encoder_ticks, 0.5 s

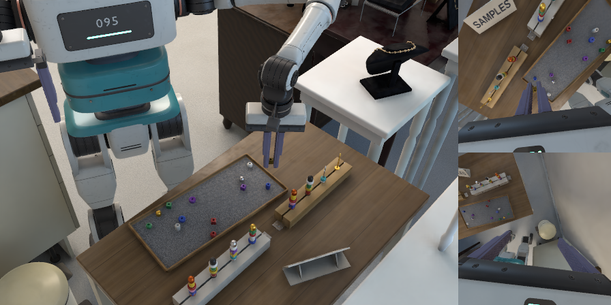R joints 142 36 -114 89 -50 101 -132, 425 -200 384, 0 0 -100, 0 -100 0, 128. L joints 109 64 -114 113 -85 80 28, 415 306 108, 0 -1 -100, -32 -95 1, 12. Torso joints 389. Camera 1153 -35 966, -66 21 -72, 30 95 0
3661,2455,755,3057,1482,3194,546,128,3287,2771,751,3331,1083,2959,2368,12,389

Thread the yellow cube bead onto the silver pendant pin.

3661,2454,754,3058,1481,3194,546,128,3281,2832,772,3199,1088,3000,1948,9,389
